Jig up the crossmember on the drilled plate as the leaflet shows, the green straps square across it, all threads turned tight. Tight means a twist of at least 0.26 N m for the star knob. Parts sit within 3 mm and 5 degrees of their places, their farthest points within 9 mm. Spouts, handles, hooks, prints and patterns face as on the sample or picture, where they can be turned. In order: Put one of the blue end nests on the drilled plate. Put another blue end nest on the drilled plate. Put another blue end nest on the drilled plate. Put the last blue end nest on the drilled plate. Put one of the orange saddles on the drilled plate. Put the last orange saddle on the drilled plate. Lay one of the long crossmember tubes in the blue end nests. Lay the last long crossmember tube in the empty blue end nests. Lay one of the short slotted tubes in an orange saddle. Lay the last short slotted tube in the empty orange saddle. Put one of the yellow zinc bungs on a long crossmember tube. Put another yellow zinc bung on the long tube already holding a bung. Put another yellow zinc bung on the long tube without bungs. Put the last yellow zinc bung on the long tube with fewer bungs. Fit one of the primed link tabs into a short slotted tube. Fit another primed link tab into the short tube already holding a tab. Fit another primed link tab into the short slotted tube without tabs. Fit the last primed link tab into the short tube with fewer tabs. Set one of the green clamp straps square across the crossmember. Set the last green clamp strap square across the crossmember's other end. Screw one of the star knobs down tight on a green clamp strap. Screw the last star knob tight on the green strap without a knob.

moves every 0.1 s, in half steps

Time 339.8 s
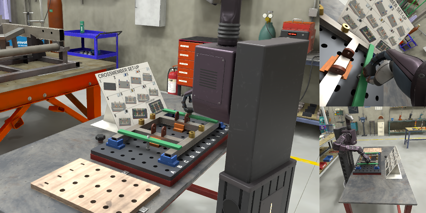C518 R536623627500600501430499571030t508518604i521559605m507562605r492534551l483533546e616554611

R500500500500526500500
hold
R502498499500506500500t513533487m497480492r500501498l500501499
hold
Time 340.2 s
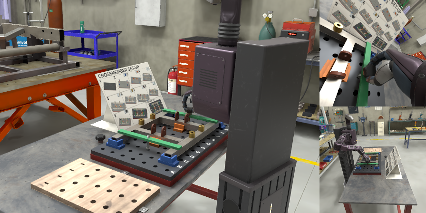C518 R536623627500600501441499581030t508518604i521559605m508562605r492533549l482533544e614555612

hold
R502500499500526500500
R500500500500552500500t513534486i496484495r500501499l500501499
R499500498500568500500
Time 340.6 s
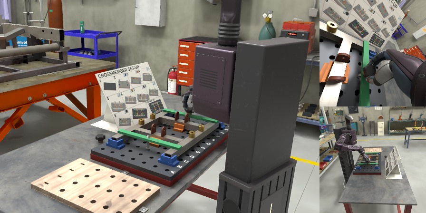C518 R536623627500600501454499589030t509518604i521559605m507562605r492535548l482534543e611555614

R500498500500566500500e444502523
R502498499500544500500t516534486r499501499l500501500
R502498499502522499500
R498498497500506500500
